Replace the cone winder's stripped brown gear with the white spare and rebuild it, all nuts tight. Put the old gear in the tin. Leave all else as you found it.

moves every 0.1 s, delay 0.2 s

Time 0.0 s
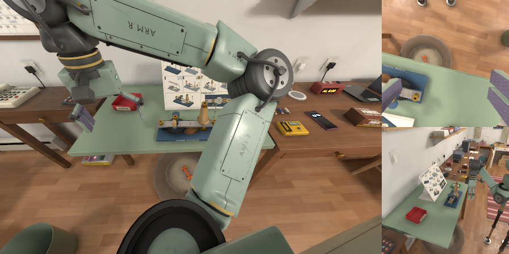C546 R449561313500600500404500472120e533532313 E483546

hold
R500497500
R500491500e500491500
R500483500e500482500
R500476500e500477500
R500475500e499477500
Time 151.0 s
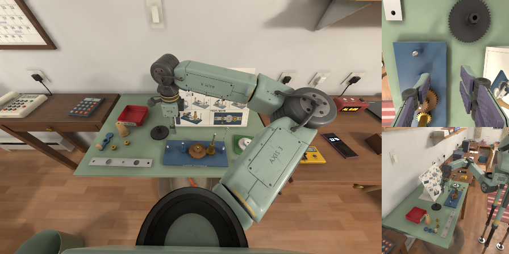C548 R484604340500600501504499600047e563553306 E501549

R541514474
R529519482
R517521489
R507519495499500499503
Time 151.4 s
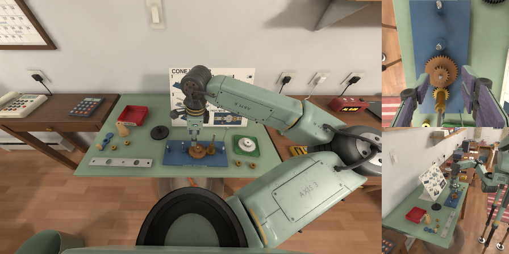C548 R504607328499600501504499600048e580559283 E501549

R501512499500500499503
hold
hold
hold
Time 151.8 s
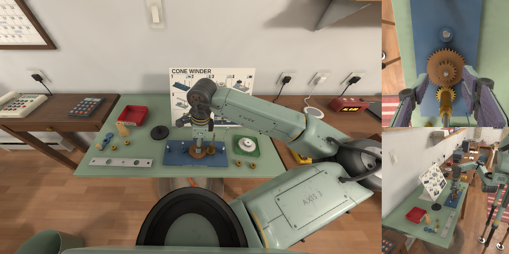C549 R507614326500600500504500600051e583564278 E501549

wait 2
R501510501
R501520501
R500523500
R500518500
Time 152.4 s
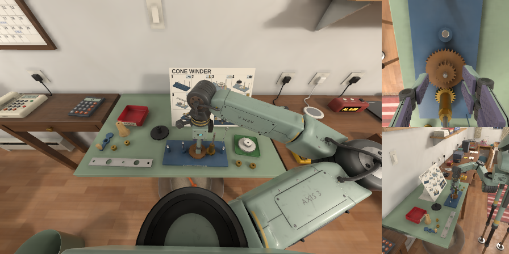C548 R507617326500600500504500600051e583565278 E501549

R500510500
R500503500
hold
R500500499500499500473
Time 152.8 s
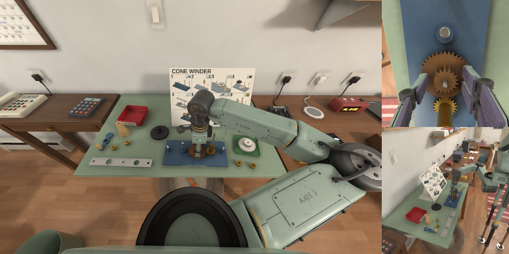C548 R507623326500600500504500600051e583568278 E501549

hold
R500500500
hold
hold
hold
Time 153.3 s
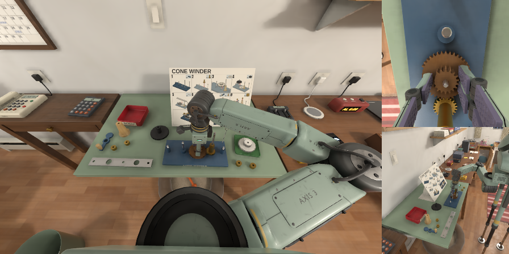C548 R507623326500600500503500600035e583568278 E501549

hold
hold
hold
hold
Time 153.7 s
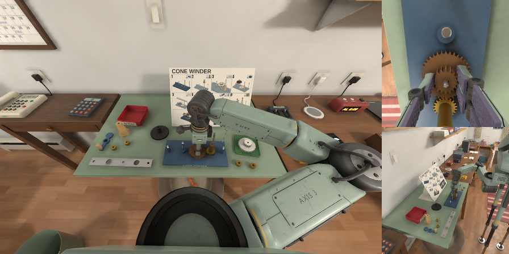C548 R507623326500600500503500600033e583568278 E501549

R500488500
R500476500
R499468501
R497465503
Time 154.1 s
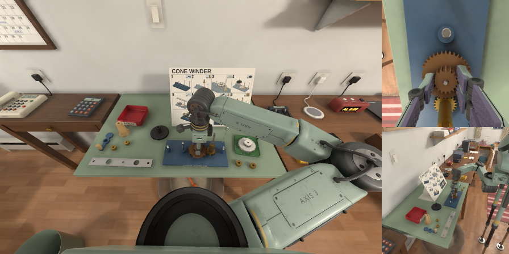C549 R507620326500600500503500600033e583567278 E501549

R489466508
R479469513
R467475522
R457479529
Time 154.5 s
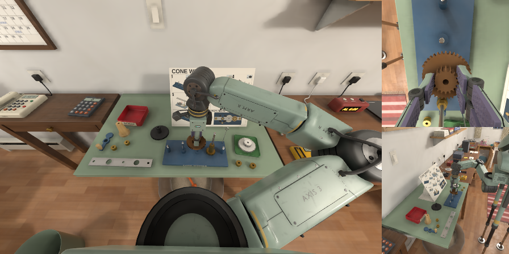C548 R503605328500600500503500600033e581560281 E501549

R450485534
R448491535
R446495536
R447499535
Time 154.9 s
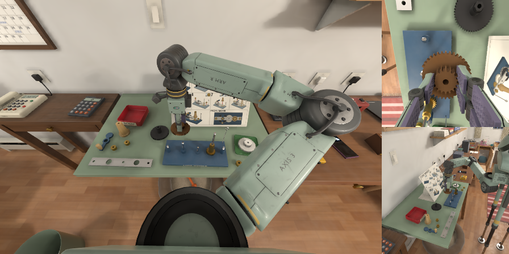C548 R485597341500600499503501600033e567550300 E501549

R447502535
R447504536
R446506537
R447508536
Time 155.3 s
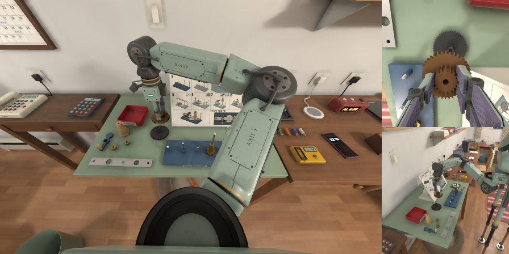C548 R461596357501600499503501600033e546546319 E501549

R448510536
R448512535
R448515536
R451517534
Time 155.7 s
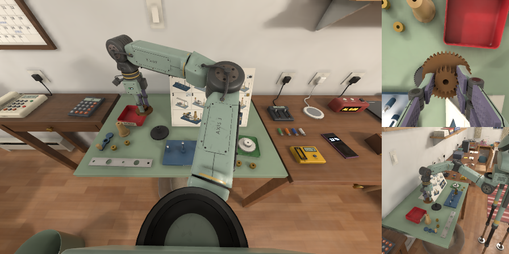C548 R438600372501600499504501600033e521548331 E501549

R459518529
R470519521
R483518513
R493517506
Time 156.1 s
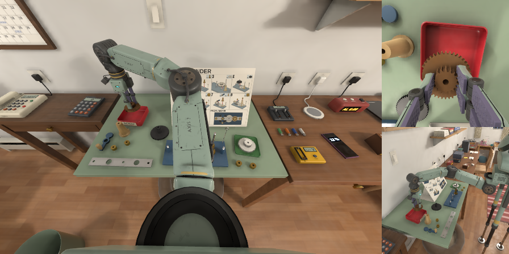C549 R419607385501600499503501600033e495554335 E501549

R500510502
hold
R501501500
hold
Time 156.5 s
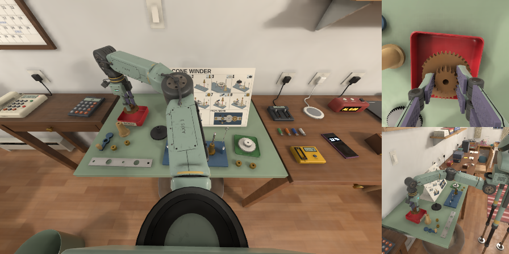C549 R416612388500600500503500600033e489558336 E501549

hold
hold
R500509500
R500520500
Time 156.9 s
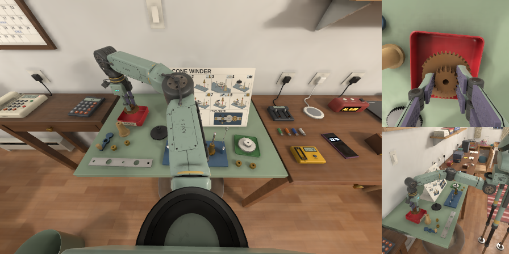C548 R416612388500600500503500600033e490558336 E501549

R500527500
R500526501
R501523500
R500517500
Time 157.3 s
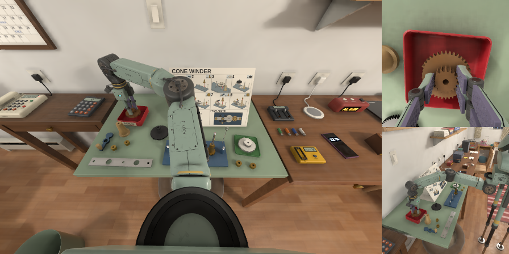C548 R416621388500600500503500600033e490562337 E501549

R500509500
R500503500
hold
hold
